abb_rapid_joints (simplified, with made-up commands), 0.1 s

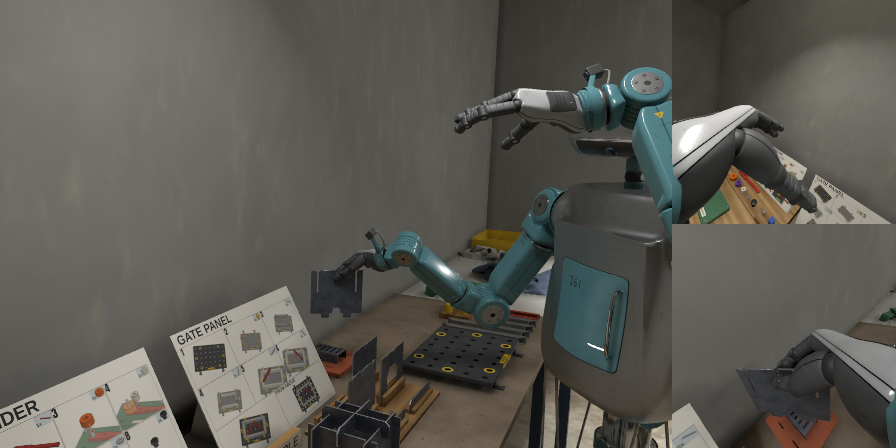R joints 21 19 7 112 -28 -86 106, 526 -491 275, 79 -20 -59, -23 -97 2, 0, tips 15 43 124, 21 54 125, 3 55 125. L joints 93 42 -28 121 60 -91 96, 459 149 671, 47 -73 -49, -88 -36 -30, 96, tips 15 12 123, 21 -106 124, 4 -106 125. Torso joints 381. Camera 915 992 686, -25 -95 -17, -97 25 1
T_ROB_R: MoveAbsJ [21.4,18.9,7.3,111.8,-27.9,-85.9,106.0], v10, fine, tool0;
T_ROB_R: g_MoveTo 0.0;
T_ROB_R: Set_thumb [14.7,42.6,124.0];
T_ROB_R: Set_index [21.4,53.7,125.1];
T_ROB_R: Set_middle [3.4,55.2,124.7];
T_ROB_L: MoveAbsJ [93.0,42.1,-28.3,121.4,60.1,-90.6,96.4], v10, fine, tool0;
T_ROB_L: g_MoveTo 96.0;
T_ROB_L: Set_thumb [15.1,11.9,123.1];
T_ROB_L: Set_index [21.2,-105.6,124.3];
T_ROB_L: Set_middle [4.1,-106.1,125.3];
Set_torso [380.7];

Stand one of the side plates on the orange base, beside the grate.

T_ROB_R: MoveAbsJ [22.1,17.3,8.2,105.2,-35.6,-85.5,112.5], v300, fine, tool0;
T_ROB_R: Set_thumb [20.2,74.9,105.8];
T_ROB_R: Set_index [19.2,32.6,114.0];
T_ROB_R: Set_middle [4.6,43.6,118.8];
T_ROB_L: MoveAbsJ [93.0,42.1,-28.3,121.5,60.2,-90.6,96.4], v10, fine, tool0;
